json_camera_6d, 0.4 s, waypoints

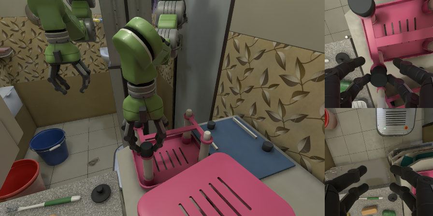R -302 -70 577, 1 84 54, 98 -10 14, 39, tips 18 -28 147, 18 27 146, -18 27 146, -18 -27 146. L -44 92 456, 1 84 54, 100 -6 7, 48, tips 18 32 147, 18 -32 147, -18 -21 150, -18 21 150. Base. Camera 487, -1 -84 -55
{"right": {"position": [-0.302, -0.070, 0.577], "rotation": [-0.178, -0.534, 0.827, 0.984, -0.104, 0.145], "gripper": 0.039, "thumb": [0.018, -0.028, 0.147], "index": [0.018, 0.027, 0.146], "middle": [-0.018, 0.027, 0.146], "ring": [-0.018, -0.027, 0.146]}, "left": {"position": [-0.044, 0.092, 0.456], "rotation": [-0.092, -0.540, 0.837, 0.996, -0.058, 0.072], "gripper": 0.048, "thumb": [0.018, 0.032, 0.147], "index": [0.018, -0.032, 0.147], "middle": [-0.018, -0.021, 0.150], "ring": [-0.018, 0.021, 0.150]}, "base": [0.000, 0.000, 0.000]}

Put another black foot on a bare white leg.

{"right": {"position": [-0.302, -0.069, 0.576], "rotation": [-0.178, -0.538, 0.824, 0.984, -0.102, 0.146], "gripper": 0.041, "thumb": [0.018, -0.028, 0.147], "index": [0.018, 0.028, 0.146], "middle": [-0.018, 0.028, 0.146], "ring": [-0.018, -0.028, 0.146]}, "left": {"position": [-0.043, 0.131, 0.469], "rotation": [-0.091, -0.540, 0.837, 0.996, -0.054, 0.074], "gripper": 0.058, "thumb": [0.018, 0.038, 0.147], "index": [0.018, -0.038, 0.147], "middle": [-0.018, -0.027, 0.150], "ring": [-0.018, 0.026, 0.150]}, "base": [0.000, 0.000, 0.000]}
